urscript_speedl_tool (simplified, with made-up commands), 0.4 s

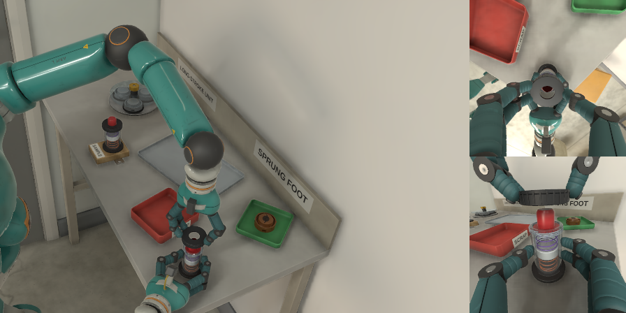R 16 905 718, 39 14 91, 92 0 -39, 39, tips 0 -29 145, 12 27 146, -12 27 146. L 18 820 720, 0 100 1, 92 0 -39, 45, tips 0 31 145, 12 -31 146, -12 -31 146. Base. Camera 942, 8 63 77, 99 -13 0

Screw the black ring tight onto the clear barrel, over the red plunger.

right: speedl(in_tool([0.000, 0.000, 0.000, 0.00, 0.00, 0.00]), a=5)
right: rq_move(207)
right: set_thumb([0.000, 0.000, 0.000])
right: set_index([0.000, 0.000, 0.000])
right: set_middle([0.000, 0.000, 0.000])
left: speedl(in_tool([-0.002, 0.001, 0.007, 0.00, 0.00, 0.00]), a=5)
left: rq_move(193)
left: set_thumb([0.000, 0.000, 0.000])
left: set_index([0.000, 0.000, 0.000])
left: set_middle([0.000, 0.000, 0.000])
set_base([0.000, 0.000, 0.000])
